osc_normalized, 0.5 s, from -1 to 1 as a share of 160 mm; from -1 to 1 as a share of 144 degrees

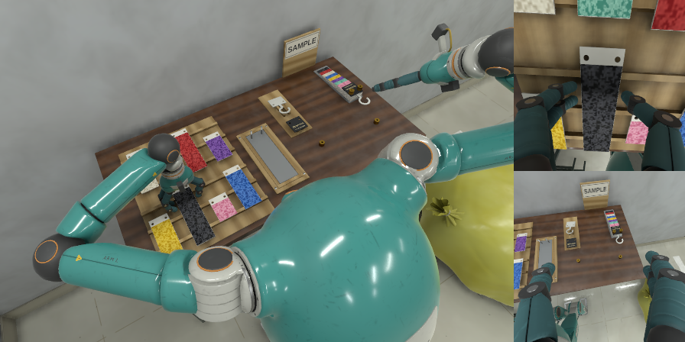R 219 -358 330, 67 -15 -73, -18 -98 4, 126, tips 0 -75 146, 12 74 147, -12 74 147. L 393 208 28, -1 2 -100, -4 -100 -2, 63, tips 0 41 145, 12 -40 146, -12 -40 146. Base. Camera -96 240 811, 49 -28 -83, -53 -85 -3

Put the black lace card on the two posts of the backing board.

[0.000, 0.000, 0.000, 0.000, 0.000, 0.000, -1.00, 0.000, 0.000, 0.000, 0.000, 0.000, 0.000, 0.000, 0.000, 0.000, 0.000, -0.001, -0.026, 0.000, 0.000, 0.000, 0.16, 0.000, -0.037, 0.000, 0.000, 0.032, 0.000, 0.000, 0.032, 0.000, 0.000, 0.000, 0.000]
